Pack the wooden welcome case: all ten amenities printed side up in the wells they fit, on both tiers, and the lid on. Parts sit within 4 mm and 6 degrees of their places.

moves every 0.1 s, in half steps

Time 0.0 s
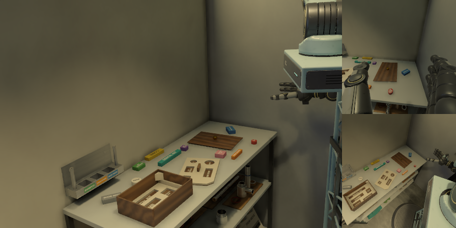C517 R643629727415512552552500585152t500408676i530590678m500590678r470590678e669510684

Rt500501500i500498500m500498500r500498500
Rt500493496
Rt500509504i500481506m500481506r500481506
Rt500519507i500481505m500481505r500481505
Ri500481505m500481505r500481505
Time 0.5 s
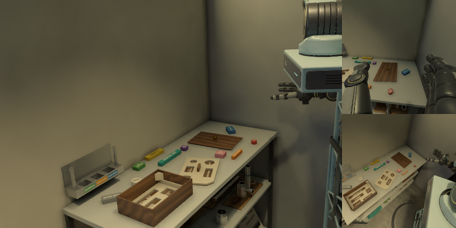C517 R643629727415512552552500585139t500413678i530576683m500576683r470576683e669510684

Ri500481503m500481503r500481503
Rt500509502i500481502m500481502r500481502
Rt500507501i500481501m500481501r500481501
Rt500507501i500484500m500484500r500481500
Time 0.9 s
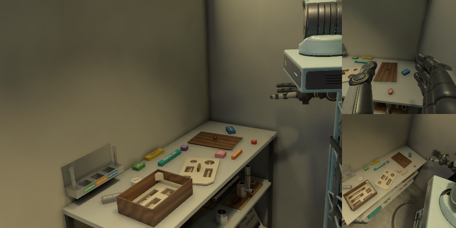C517 R643629727415512552552500585102t500428683i530553685m500553685r470553685e669510684

Rt500507500i500487499m500487499r500481499
Rt500508500i500490498m500490498r500481498
Rt500510500i500492498m500492498r500481497
Rt500512499i500493498m500493498r500482496
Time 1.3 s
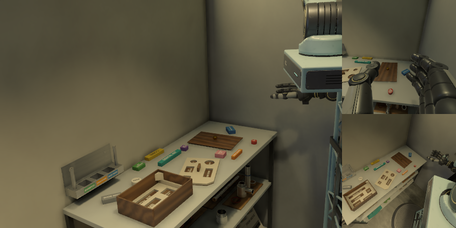C517 R643629727415512552552500585079t500437683i530539684m500539684r470530684e669510684

Rt500512499i500493498m500493498r500482496
Rt500512498i500494497m500494497r500483494
R500498500t500512497i500495497m500495497r500483493
Rt500511497i500495497m500495497r500483493e497500500
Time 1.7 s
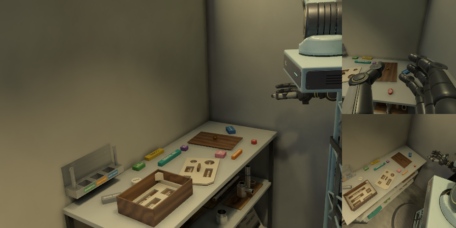C517 R643629727415512552552500585056t500451681i530531680m500531680r470508677e669509684

Rt500511496i500496498m500496498r500484492e499500499
Rt500511496r500485491e499500499
Rr500485490e496500498
Rt500504498r500488491e497502497
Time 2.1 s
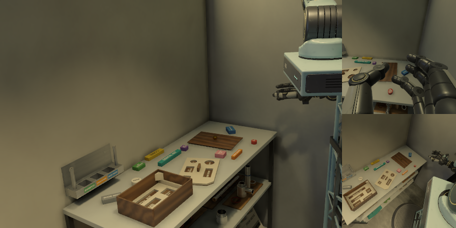C517 R643628727415512552552500585040t500464677i530527678m500527678r470489666e668509684

Rr500491492e497500497
Rr500495494e496500496
Rr500496495e496502496
Rr500497495e494502494
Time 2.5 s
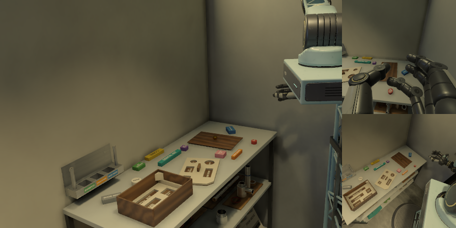C517 R643629727415512552552500585038t500465676i530527678m500527678r470480658e667510683

Rr500497495e494500494
Rr500498495e494502494
Rr500498495e496502493
Rr500499495e495502491
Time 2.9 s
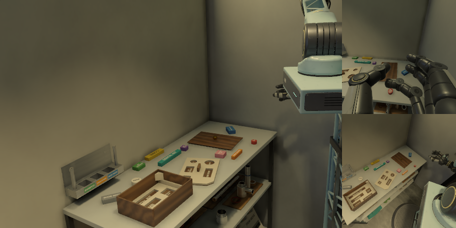C517 R643628727415512552552500585038t500465676i530527678m500527678r470477651e666510682

Rr500499495e493502490
Rr500499495e493504490
Rr500499495e493504490
Rr500499495e495504489
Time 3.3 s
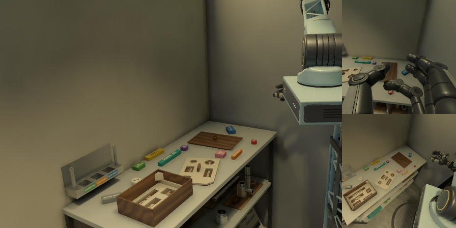C517 R643628727415512552552500585038t500465676i530527678m500527678r470475645e665511680

Rr500499495e493504487
Rr500499495e493504487
Rr500499495e493504487
Rr500499495e493506487
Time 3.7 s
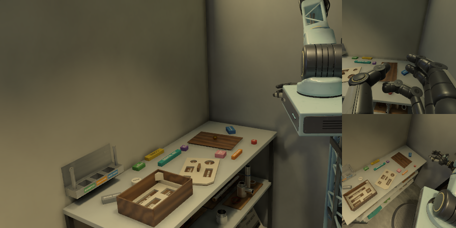C517 R643628727415512552552500585038t500465676i530527678m500527678r470474638e663512677

Rr500500495e492506486
R499500499r500500495e492506486
Rr500500495e493506484
Rr500500495e493508484
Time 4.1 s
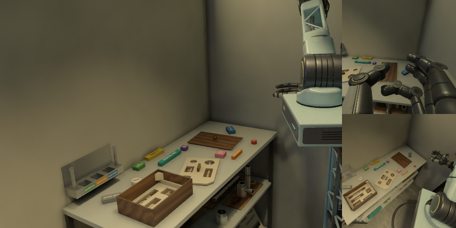C517 R643628727415512552552500585038t500465676i530527678m500527678r470473632e661513674

Rr500500495e493508484
R500500500r500500495e493506487
Rr500500495e496506490
Rr500501495e497506491
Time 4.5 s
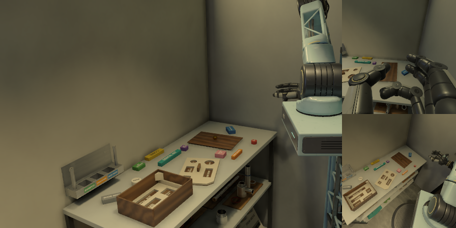C517 R643628727415512552552500585038t500465676i530527678m500527678r470474626e660514671

Rr500501495
Rr500501495e499504496
R500502500
Re500504497
